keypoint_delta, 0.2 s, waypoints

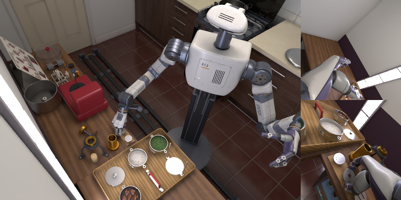R -133 1240 757, 0 100 0, -38 0 -92, 41, tips 15 19 124, 24 75 125, 6 75 125, -10 40 63, -21 39 57. L 508 809 421, -99 13 -9, -12 -21 97, 96, tips 15 12 123, 21 -106 124, 4 -106 125, -13 -107 122, -28 -104 102. Base. Camera 1270, 3 77 63, 100 -4 0

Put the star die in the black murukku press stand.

R500494500494500486506500514t501511498i499492499m500494499r500500498l501501497 L500500500 B500500500
